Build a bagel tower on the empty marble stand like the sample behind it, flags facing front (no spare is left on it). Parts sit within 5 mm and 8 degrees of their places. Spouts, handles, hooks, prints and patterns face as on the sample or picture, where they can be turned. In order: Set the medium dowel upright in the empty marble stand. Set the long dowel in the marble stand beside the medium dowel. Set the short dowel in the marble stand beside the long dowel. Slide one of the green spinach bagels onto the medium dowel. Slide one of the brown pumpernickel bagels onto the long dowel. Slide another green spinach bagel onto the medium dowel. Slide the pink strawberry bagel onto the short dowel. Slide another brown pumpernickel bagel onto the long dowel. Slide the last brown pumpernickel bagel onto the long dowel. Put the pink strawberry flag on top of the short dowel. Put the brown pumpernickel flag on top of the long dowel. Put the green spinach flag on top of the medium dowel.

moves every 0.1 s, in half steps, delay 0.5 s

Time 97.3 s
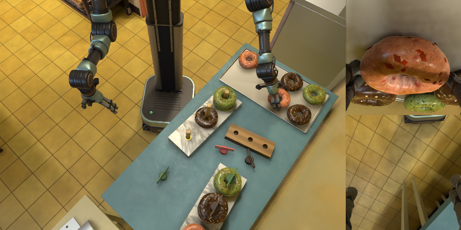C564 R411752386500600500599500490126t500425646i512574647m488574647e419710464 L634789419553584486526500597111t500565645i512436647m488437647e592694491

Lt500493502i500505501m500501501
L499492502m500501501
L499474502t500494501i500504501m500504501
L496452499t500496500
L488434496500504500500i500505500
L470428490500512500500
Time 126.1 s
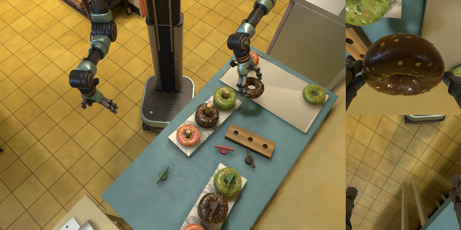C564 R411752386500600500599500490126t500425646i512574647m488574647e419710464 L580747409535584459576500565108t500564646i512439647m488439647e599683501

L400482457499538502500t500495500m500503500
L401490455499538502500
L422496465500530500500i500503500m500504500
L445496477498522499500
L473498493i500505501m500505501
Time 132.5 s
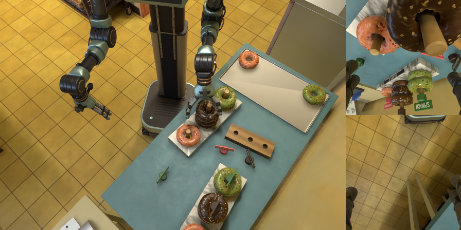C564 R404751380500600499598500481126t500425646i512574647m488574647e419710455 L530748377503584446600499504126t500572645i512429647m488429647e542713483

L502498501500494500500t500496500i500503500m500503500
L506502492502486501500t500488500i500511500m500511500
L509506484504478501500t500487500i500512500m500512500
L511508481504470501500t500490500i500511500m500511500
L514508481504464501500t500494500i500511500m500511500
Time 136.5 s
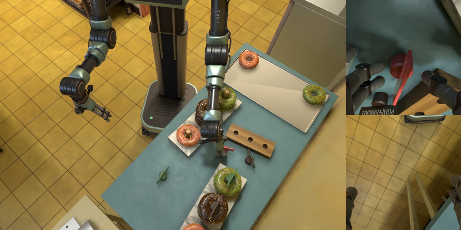C564 R405752378500600500598500481126t500425646i512574647m488574647e419710454 L555789349534594499502500600051t500534646i512466647m488466647e542706424

hold
Lt500499500
hold
hold
L502498501
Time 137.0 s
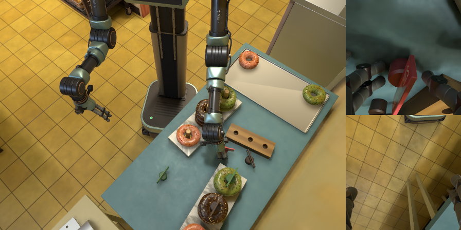C564 R405752378500600500598500481126t500425646i512574647m488574647e419710454 L556792349534594499502500600050t500534645i512467647m488467647e542705422

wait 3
Lt500495500i500505500m500505500
hold
Lt500495500i500505500m500505500
Lt500495500i500505500m500505500
Lt500495500i500505500m500505500
Lt500495500i500505500m500505500
Lt500495500i500505500m500505500
Lt500499500i500502500m500502500
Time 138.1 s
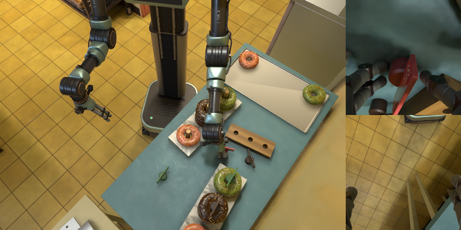C564 R405752378500600500598500481126t500425646i512574647m488574647e419710454 L556792348534594499502500600042t500530646i512471647m488471647e543705422

Lt500491497i500507498m500506498
Lt500482493i500514495m500513495
Lt500475489i500519493m500519493
hold
L499486502i500519494
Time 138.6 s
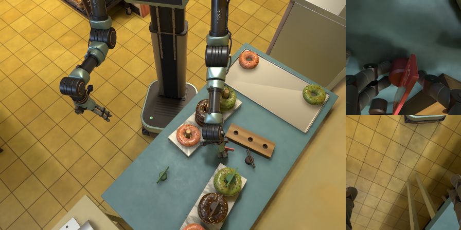C564 R405752378500600500598500481126t500425646i512574647m488574647e419710454 L556792348534594499502500600032t500525646i512476647m488476647e543705422

L500466503t500477491m500519494
L498448503500504500500
L495440506500510500500
L487442508500518500500
L479458512500530500500
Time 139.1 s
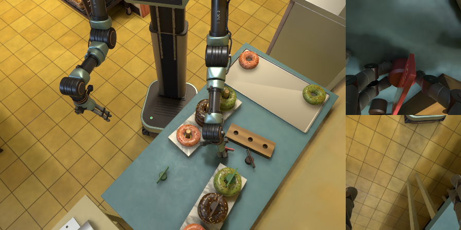C564 R405752378500600500598500481126t500425646i512574647m488574647e419710454 L556791348534594499502500600028t500523644i512477646m488477646e543706423

L473472513500538500500
L472478514500540500500
L472478514500540500500
L473480513500540500500
L473478513500540500500
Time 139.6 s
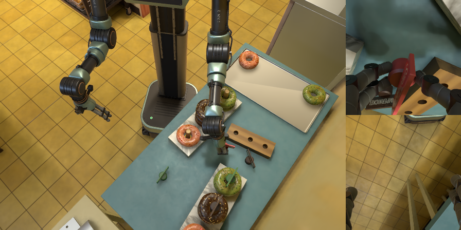C564 R405752378500600500598500481126t500425646i512574647m488574647e419710454 L554778349533594494515501599028t500522644i512477646m488477646e544709431

L471478513500540500500
L472478514500540500500
L473478513500540500500
L473478513500540500500
L473478513500540500500
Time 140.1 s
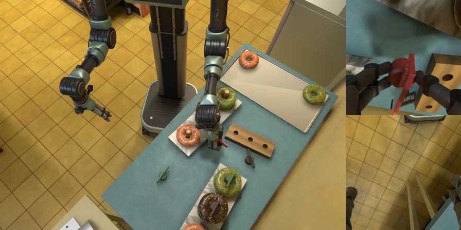C564 R405752378500600500598500481126t500425646i512574647m488574647e419710454 L547773352529594483549501587028t500522644i512477646m488477646e543713441

L472478512500540500500
L473478513500540500500
L473478513500540500500
L475478514500540500500
L475478511500540500500
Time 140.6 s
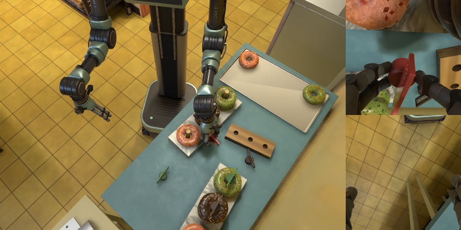C564 R405752378500600500598500481126t500425646i512574647m488574647e419710454 L539768355522594474576500565028t500522644i512477646m488477646e541715448

L473478513500540500500
L473480513499540502500
L473482513499540502500
L475486511500540500500
L473488510500542500500
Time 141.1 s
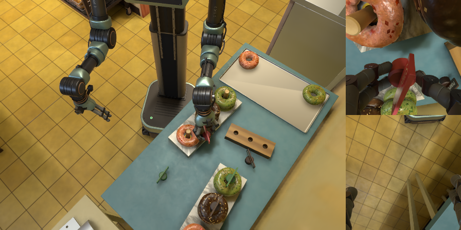C564 R404752378500600500598500481126t500425646i512574647m488574647e419710454 L531762358510594468595500530028t500522644i512477646m488477646e541715454

L475492511500540500500
L473496513500540500500
L473498513500540500500
L473498513499540502500
L475496511499540502500
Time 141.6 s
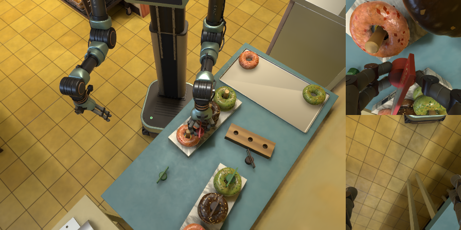C564 R404752378500600500598500481126t500425646i512574647m488574647e419710454 L525759360499594466600500498028t500522644i512477646m488477646e541716457

L475498511500540500500
L478498509500534500500
L484498508500526500500
L491498506500516500500
hold
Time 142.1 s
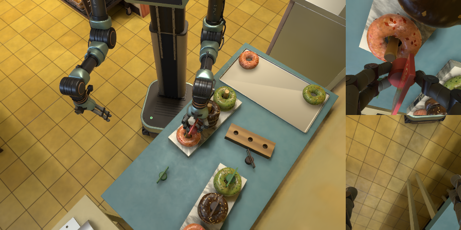C564 R404752378500600500598500481126t500425646i512574647m488574647e419710454 L518758363487594468593500463028t500522644i512477646m488477646e541716459

hold
hold
L499508502503502502500
L500518500508502503500
L503524500508502503500
